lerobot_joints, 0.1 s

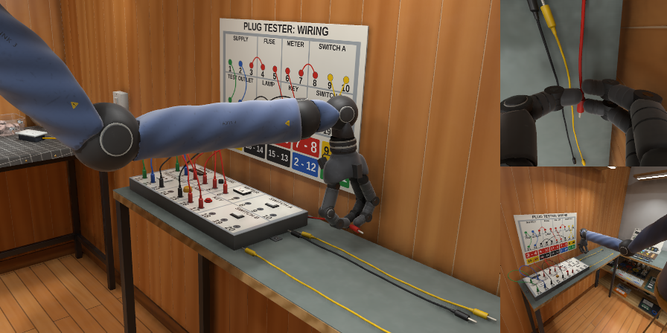R joints 39 4 -8 55 20 -89 -17, 997 -297 57, 8 -13 -99, 100 2 8, 0, tips 0 -13 158, 15 6 160, -15 11 160. Torso joints 929. Base. Camera 244 -1148 546, 47 83 -30, 87 -49 1
{"j1.pos": 39.4, "j2.pos": 3.6, "j3.pos": -8.1, "j4.pos": 54.7, "j5.pos": 20.0, "j6.pos": -89.1, "j7.pos": -16.5, "grip.pos": 0, "thumb_x.pos": 0.0, "thumb_y.pos": -13.5, "thumb_z.pos": 158.3, "index_x.pos": 15.2, "index_y.pos": 6.4, "index_z.pos": 159.7, "middle_x.pos": -15.2, "middle_y.pos": 10.7, "middle_z.pos": 160.1, "t1.pos": 929.4, "forward.pos": 0.0, "left.pos": 0.0, "turn_left.pos": 0.0}

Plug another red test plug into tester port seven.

{"j1.pos": 39.0, "j2.pos": 5.1, "j3.pos": -5.5, "j4.pos": 57.6, "j5.pos": 25.2, "j6.pos": -90.9, "j7.pos": -11.3, "grip.pos": 0, "thumb_x.pos": 0.0, "thumb_y.pos": -11.1, "thumb_z.pos": 157.3, "index_x.pos": 15.2, "index_y.pos": 5.0, "index_z.pos": 158.3, "middle_x.pos": -15.2, "middle_y.pos": 8.3, "middle_z.pos": 159.1, "t1.pos": 929.4, "forward.pos": 0.0, "left.pos": 0.0, "turn_left.pos": 0.0}
